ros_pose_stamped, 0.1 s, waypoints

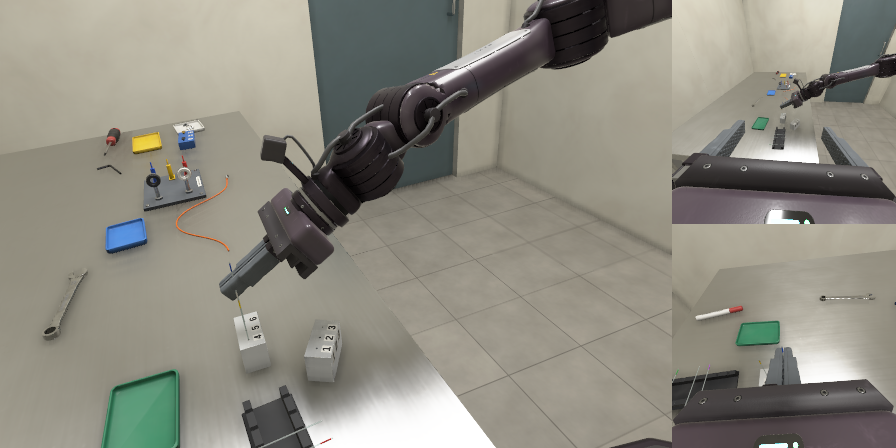R 707 187 94, 66 52 -54, 62 -78 0, 0. L 356 495 322, 71 -66 -24, -69 -71 -11, 110. Camera 430 529 397, 33 -81 -49, -94 -33 -9
right_pose: {position: {x: 0.7067, y: 0.1868, z: 0.0936}, orientation: {x: -0.829, y: -0.290, z: -0.452, w: 0.158}}
right_gripper: {position: 0.0004}
left_pose: {position: {x: 0.3560, y: 0.4945, z: 0.3223}, orientation: {x: 0.717, y: -0.326, z: 0.585, w: 0.193}}
left_gripper: {position: 0.1100}

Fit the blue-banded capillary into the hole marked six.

right_pose: {position: {x: 0.7073, y: 0.1869, z: 0.0948}, orientation: {x: -0.829, y: -0.289, z: -0.452, w: 0.157}}
right_gripper: {position: 0.0018}
left_pose: {position: {x: 0.3561, y: 0.4947, z: 0.3222}, orientation: {x: 0.716, y: -0.327, z: 0.586, w: 0.193}}
